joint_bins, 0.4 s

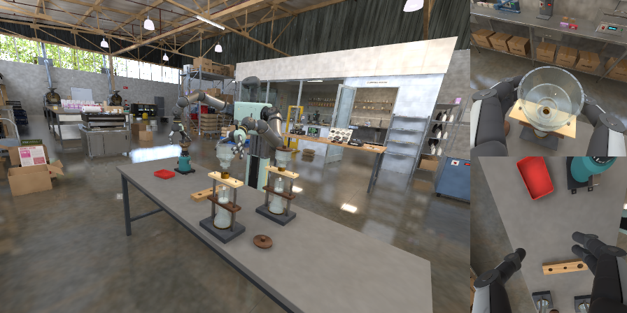R joints 115 21 -130 69 -69 33 -39, 655 -238 332, -1 1 -100, -99 10 1, 76, tips 0 -47 145, 23 46 146, 0 46 147, -23 101 131. L joints 46 33 -5 80 -40 -56 145, 819 443 428, 85 16 -50, 20 -98 2, 83, tips 0 53 145, 23 -45 147, 0 -48 146, -23 -78 145. Torso joints 825. Base. Camera 1483 1074 640, -73 -63 -25, -67 74 7

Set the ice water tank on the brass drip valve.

128 128 128 128 128 128 128 155 128 128 128 128 128 128 128 128 128 128 128 128 123 130 126 127 136 134 125 138 128 126 127 128 128 128 128 128 128 128 128 128 128 128 128 128
